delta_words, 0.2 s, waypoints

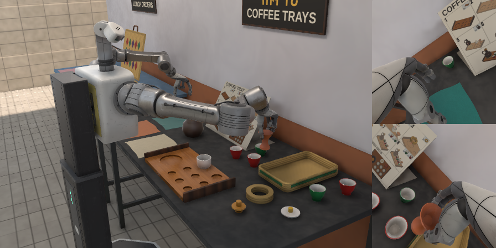R 338 654 1545, 1 100 0, 70 0 71, 48, tips 13 16 134, 26 80 135, 7 81 135, -11 47 60. L -46 637 2174, 0 100 -1, -84 -1 -55, 85, tips 10 0 134, 25 -102 135, 7 -102 135, -11 -43 71. Base. Camera 828, -1 36 93, 100 4 0

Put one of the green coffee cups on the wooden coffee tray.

R right 0 close 15t500508499i499495500m500497499r500499500 L right 45 down 10 away 15 ccw 3 open 1t500500500i500500500m500501500r500500500 B500500500
